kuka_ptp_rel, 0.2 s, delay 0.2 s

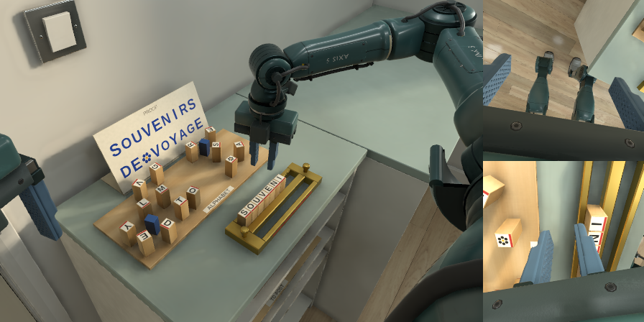R joints 108 77 -116 113 -89 81 -56, 387 -370 76, -1 0 -100, -100 -3 1, 25. L joints 118 25 -97 85 115 -97 60, 471 94 284, 0 0 -100, 0 -100 0, 110. Torso joints 357. Base. Camera 226 162 558, 27 -70 -66, -92 -39 3

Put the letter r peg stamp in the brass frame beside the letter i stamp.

R: PTP_REL {A1 -2.16, A2 -7.86, A3 0.54, A4 -12.65, A5 3.72, A6 -1.22, A7 -24.04}
L: PTP_REL {A1 0.00, A2 -0.02, A3 -0.01, A4 0.06, A5 -0.01, A6 0.03, A7 0.07}
